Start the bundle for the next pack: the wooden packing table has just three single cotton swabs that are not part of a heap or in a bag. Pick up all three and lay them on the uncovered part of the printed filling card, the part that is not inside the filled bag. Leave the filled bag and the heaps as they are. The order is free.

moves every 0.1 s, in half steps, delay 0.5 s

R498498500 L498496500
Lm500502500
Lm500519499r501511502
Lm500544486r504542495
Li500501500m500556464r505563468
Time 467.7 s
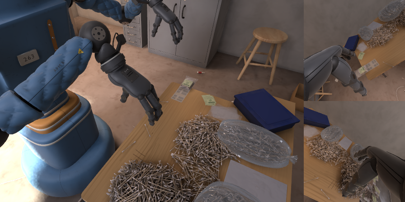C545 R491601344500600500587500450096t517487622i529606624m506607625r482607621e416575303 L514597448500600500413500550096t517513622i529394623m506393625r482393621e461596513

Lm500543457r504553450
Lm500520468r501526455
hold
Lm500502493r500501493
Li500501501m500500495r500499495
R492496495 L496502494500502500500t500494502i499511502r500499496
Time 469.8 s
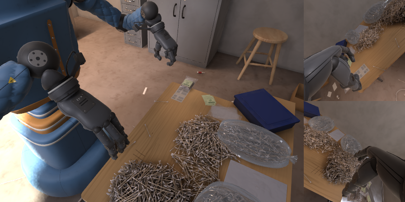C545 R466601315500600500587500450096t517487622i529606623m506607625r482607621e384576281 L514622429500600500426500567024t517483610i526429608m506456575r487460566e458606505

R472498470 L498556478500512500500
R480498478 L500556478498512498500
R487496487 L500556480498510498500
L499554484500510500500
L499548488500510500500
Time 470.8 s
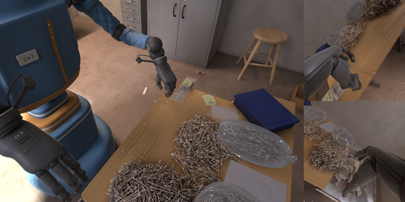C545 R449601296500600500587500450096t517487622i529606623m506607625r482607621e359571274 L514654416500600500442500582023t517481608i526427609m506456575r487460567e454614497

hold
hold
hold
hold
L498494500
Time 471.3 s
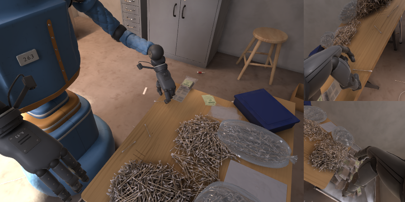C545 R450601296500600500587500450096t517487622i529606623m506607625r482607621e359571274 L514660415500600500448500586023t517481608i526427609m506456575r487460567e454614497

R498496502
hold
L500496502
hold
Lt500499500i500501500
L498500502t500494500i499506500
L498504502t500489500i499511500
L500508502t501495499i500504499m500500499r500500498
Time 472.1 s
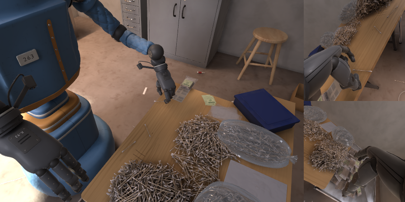C545 R450600296500600500587500450096t517487622i529606623m506607625r482607621e359571274 L514659415500600500448500586023t517481608i526427609m506456575r487460567e454614497

L500508500t500501500i500501500m500501500r500500499
L500506500t500501500i500503500
L500506500
L498508500t500497500
L498508500t500495500
L500508502t500495498i499505498m500500499
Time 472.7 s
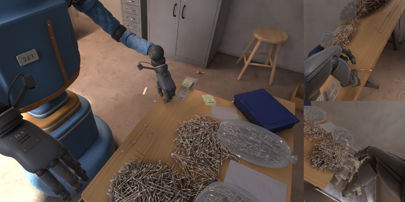C545 R450600296500600500587500450096t517487622i529606623m506607625r482607621e359571274 L514661416500600500448500586012t518474607i526434609m506456575r487460566e454614496

L500506502t501490496i499510495m500500497r500500497
L498506500t500501500i500499500m500499500r500500501
L498508500t499501502r500500501
L500508502t499503502
L500508502m500500501
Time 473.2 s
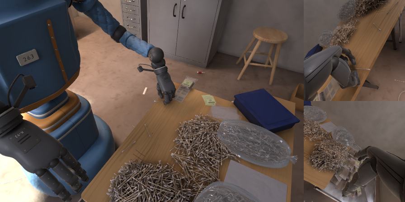C545 R449600296500600500587500450096t517487622i529606623m506607625r482607621e359571274 L514664415500600500448500586006t517471608i525439609m506457575r487460566e453615496

L500510502
L498498502t500501501
L498496502
Li500499501
Lt500501501
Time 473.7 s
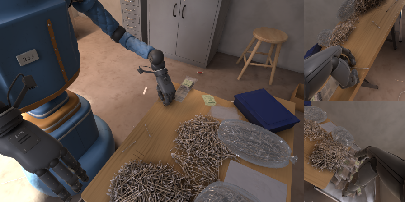C545 R449600296500600500587500450096t517487622i529606623m506607625r482607621e359571274 L514666415500600500448500586005t517469607i525438608m506456575r487460567e453615495

Li500499501
hold
Lt500497501i500503501
Lt500495500i500505500
hold
Li500506500
Lt500498500i500505500
Lt500498500i500505500
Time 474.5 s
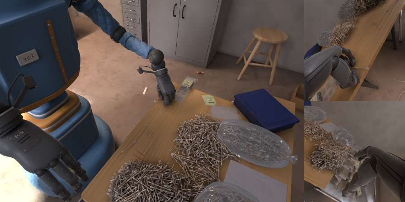C545 R449600296500600500587500450096t517487622i529606623m506607625r482607621e359571274 L514666415500600500448500586006t517469608i525438609m506456575r487460567e453615495

Lt500497500i500505500
Lt500496500
hold
Lt500496500
Lt500501500
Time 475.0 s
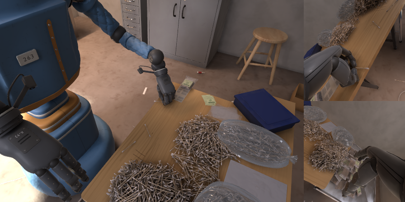C545 R449600296500600500587500450096t517487622i529606623m506607625r482607621e359571274 L514666415500600500448500586000t517464607i525446609m506456575r487460567e453615495

Lt500499499i500503498m500500499r500500499
Lt501498498i500504497m500500497r500500497
L500492500
L498482502m500500497r500500497
L500474502500494498500m500500497r500500497
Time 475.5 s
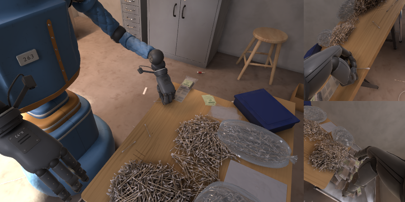C545 R449600296500600500587500450096t517487622i529606623m506607625r482607621e359571274 L514666415500600500448500586000t517460608i524449609m506456575r487460567e453615495

L500472502498486498500m500500497
L498472500496480498500m500500497r500499498
L498478500496478498500
L498488500
L498496502498496500500
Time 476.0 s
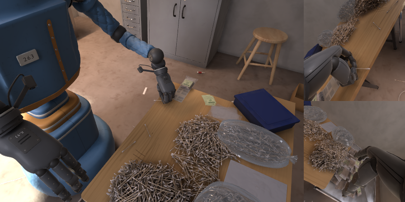C545 R450600296500600500587500450096t517487622i529606623m506607625r482607621e359571274 L514663416501600500447500585000t517461607i524450609m506456571r487460563e453615496

hold
L498496500500500500500
hold
L500498500
L502498502500498500500
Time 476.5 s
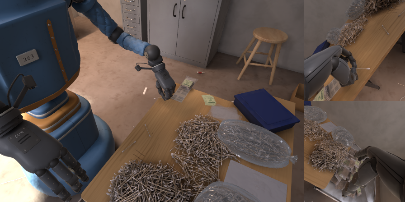C545 R449600296500600500587500450096t517487622i529606623m506607625r482607621e359571274 L514659416502600498436503577000t517461607i524450609m506456568r487459561e450617496

L513490509498486498500
L527484518496476498500
L536484523494470498500
L542488525494466496500
L544490527494464496500
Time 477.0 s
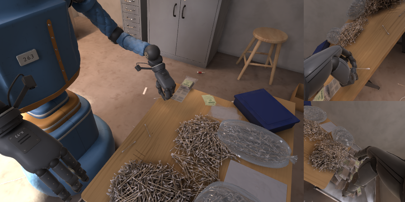C545 R450600296500600500587500450096t517487622i529606623m506607625r482607621e359571274 L514659416502600498435503576000t517461607i524450609m506456568r487459561e450617496

L546492528494464496500
L548496528494466496500
L546502526494466496500
L544508525494464496500
L538514523494464496500
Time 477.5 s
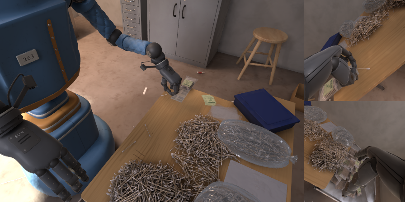C545 R449600296500600500587500450096t517487622i529606623m506607625r482607621e359571274 L525656421506600494416508554000t517461607i524450609m506456568r487459561e447619493

L529522518494466496500
L517528511494468496500
L508526507496472496500
L500520502496478498500
L498512500498488498500
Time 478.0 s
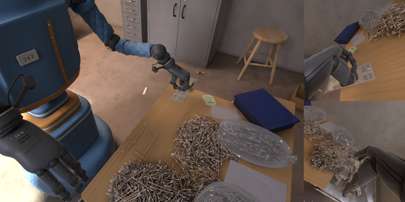C545 R450600296500600500587500450096t517487622i529606623m506607625r482607621e359571274 L538658428512599491404514523000t517461607i524450609m506456568r487459561e446623484

L498506500
L500502502
hold
hold
L498496500
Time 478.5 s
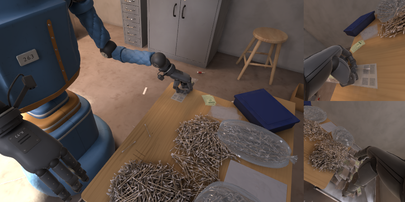C545 R449600296500600500587500450096t517487622i529606623m506607625r482607621e359571274 L540665430516598490401516500000t517461607i524450609m506456568r487459561e441627475

hold
hold
hold
hold
hold
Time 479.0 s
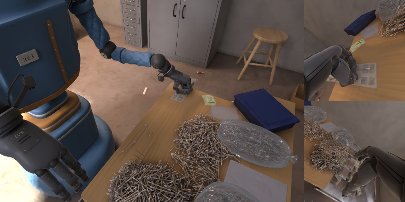C545 R449600296500600500587500450096t517487622i529606623m506607625r482607621e359571274 L541665430517598491401517500000t517461607i524450609m506456568r487459561e441627475

hold
hold
Li500503498
L500496502t500499500i500501500
L500494502t500501500i500499500
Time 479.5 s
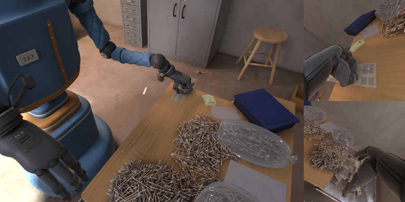C545 R449600296500600500587500450096t517487622i529606623m506607625r482607621e359571274 L540665430517598491401517500000t517461607i524450609m506456568r487459561e441627475

Lt500502500i500498500
L498494500t500503500i500497500
L498494500t500504500i500494500m500500501r500500501
L498490500t500507500i501491500m500500504r500501503
L498484500500498500500t500505500m500500505r500501504
